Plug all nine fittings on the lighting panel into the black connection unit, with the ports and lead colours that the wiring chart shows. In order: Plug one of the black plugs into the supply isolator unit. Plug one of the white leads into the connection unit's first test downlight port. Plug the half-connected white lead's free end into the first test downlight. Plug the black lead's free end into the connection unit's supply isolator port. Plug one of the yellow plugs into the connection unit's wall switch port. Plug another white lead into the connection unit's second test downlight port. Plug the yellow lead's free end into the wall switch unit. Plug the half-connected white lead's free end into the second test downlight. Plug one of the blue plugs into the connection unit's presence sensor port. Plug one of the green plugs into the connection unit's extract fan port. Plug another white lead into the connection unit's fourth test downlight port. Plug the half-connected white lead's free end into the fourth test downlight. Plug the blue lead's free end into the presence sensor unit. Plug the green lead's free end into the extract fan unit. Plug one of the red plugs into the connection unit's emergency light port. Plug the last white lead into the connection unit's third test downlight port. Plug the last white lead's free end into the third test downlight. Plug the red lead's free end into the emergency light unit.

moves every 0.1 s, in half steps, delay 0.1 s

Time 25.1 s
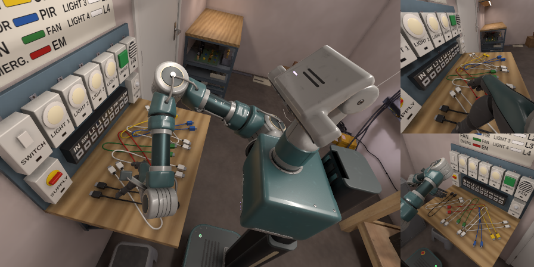C546 R461650331431571513519500598096t515488623i521606624m504606625r487607622l472604602e489577367

hold
Ri499500500m500495500r500499500
Ri497500500m500471496r500482501l500495503
Ri495500500m501446477r501452490l503467506
Ri495500500m502447460r502437461l507440489
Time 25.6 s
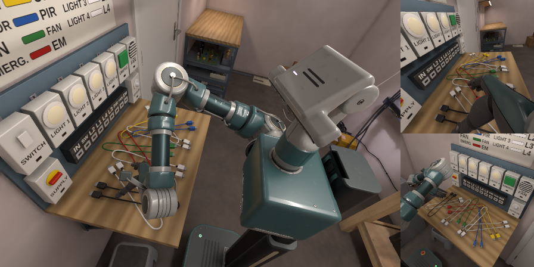C546 R461650331431571513519500598094t515488623i519606624m504588624r488596623l472601604e489577367

Rm502468455r502455449l507442460
Rl502469454
Rr501498480l501494469
Rm500499496l501501491
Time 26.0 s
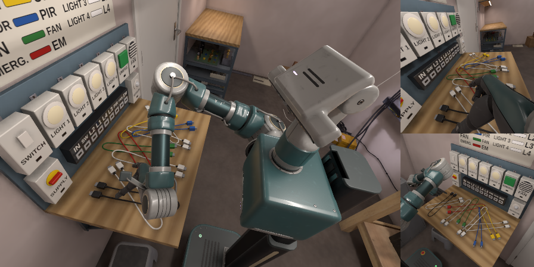C546 R461650331431571513519500598072t515488623i515605624m506544576r490540572l478538566e489577367

Rr500500495l501501496
Rt500502501i500494502
R498502499t500507502i500487502
R494506499t500512501i500484501l500500499e502492494
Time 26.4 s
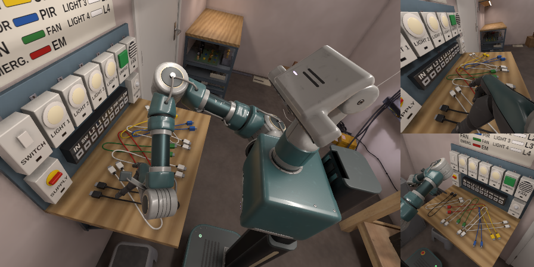C546 R460650331431571513519500598070t515489623i515603625m506543574r490540566l479539560e489578367

R491510500t500513501i500488500e502492490
R490510498502498501500t500510500i500491500
R486516498i500489500
R477526499501498498500t500503498i500488500
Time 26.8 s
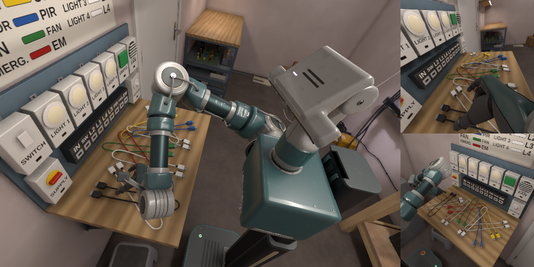C546 R458652331430570513518500598046t515504626i515586626m506543574r490540566l479539560e489577365

R470532500501498498500t500508499i500489499
R468532497t500511500i500488500e491532500
R468534497502498501500t500512500i500495500e489540504
R468536499502498501500t500511500i500496500e489546504
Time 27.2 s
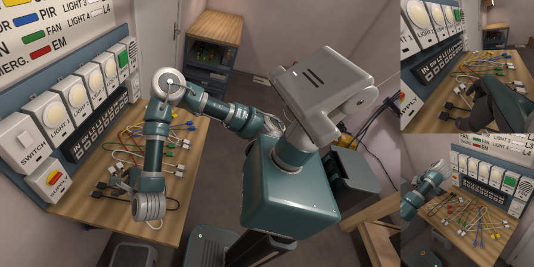C546 R453658331431571513517499599033t515510624i515573625m506543574r490540566l479539560e488581365

R468536499502496501500t500510500i500497500e492538499
R468536497t500503500i500498500e493542501
R468534497t501509498i502486497m500500499r500500499l500500499e494540499
R470532498502498501500t500502500i500499500m500500501r501500500l501500500e495542502
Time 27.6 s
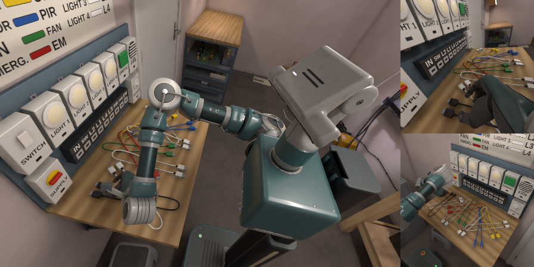C546 R445667331431571512515498599019t515522624i515568625m506543574r490540566l479539560e486592365

R470530498t500504500m500500501r500500501e496546505
R472530499501498498500t500510498i500493498m500500499r500500499l500500499e497544503
R478522499t499499500i499502500m500501500r499500500l500499500e498534504
R486514498500498500500t499499501e499524502
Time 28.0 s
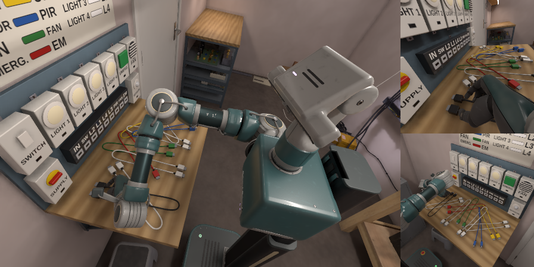C546 R438673331431572512514497599007t515530623i516561624m506543574r490540565l479539559e485600366

R490512498m500500501r500500501l500500501e499518497
R492510499t500499501e499514497
R496508498e500506496
Re499506497
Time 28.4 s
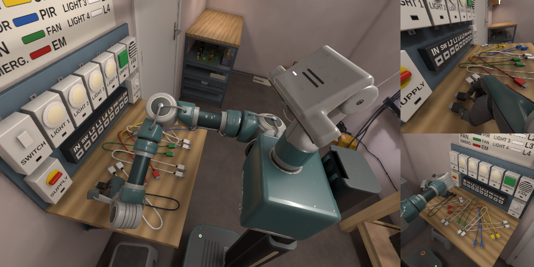C546 R436676331431571512513497599014t515526625i515567625m506544575r490540566l478539560e485602366

hold
R501498498
hold
R494504498
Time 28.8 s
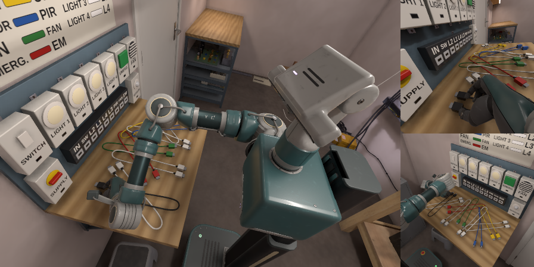C546 R436676331431571511513497599014t515526625i515567625m506544575r490540566l478539560e485603366

R488512497
R478524495499500502500e502540505
R472532494497500503500e503558503
R479534498e504548502
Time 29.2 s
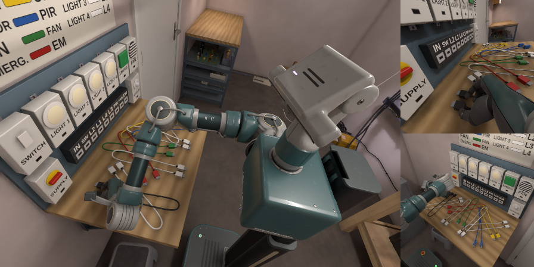C546 R432680330431571511513498599014t515526625i515567625m506544575r490540566l478539560e485610366

R489526500
R499518497
hold
hold
